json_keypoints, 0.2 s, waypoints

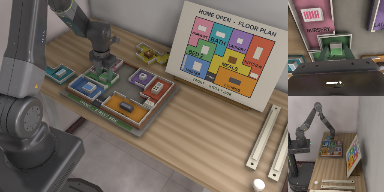R 505 -21 36, 0 0 -100, -17 -99 0, 48. Base. Camera -255 -518 842, 64 26 -72, 39 -92 2
{"arm": {"points": [505.7, -20.8, 156.4, 511.0, 12.5, 36.3, 499.6, -54.1, 36.4]}, "base": [0.0, 0.0, 0.000]}

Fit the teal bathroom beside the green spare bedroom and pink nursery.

{"arm": {"points": [506.6, -20.7, 162.7, 511.9, 12.6, 42.7, 500.4, -54.0, 42.7]}, "base": [-0.1, -0.1, 0.000]}
